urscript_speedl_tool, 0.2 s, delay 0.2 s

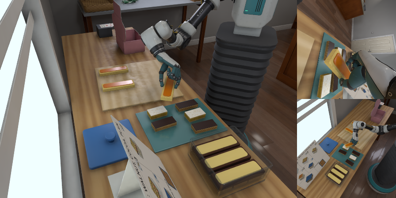R 88 513 782, -12 82 -56, 98 -1 -22, 28, tips 14 16 124, 15 76 126, 6 44 68, -10 42 60, -21 40 55. Base. Camera 647, 0 60 80, 100 1 0

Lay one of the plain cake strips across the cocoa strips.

speedl(in_tool([-0.001, 0.000, 0.001, -0.01, 0.01, 0.00]), a=5)
rq_move(219)
set_thumb([0.006, -0.002, -0.003])
set_index([0.000, 0.000, 0.000])
set_middle([0.000, 0.000, 0.000])
set_ring([0.000, 0.000, 0.000])
set_little([0.000, 0.000, 0.000])
set_base([0.131, -0.077, 0.59])
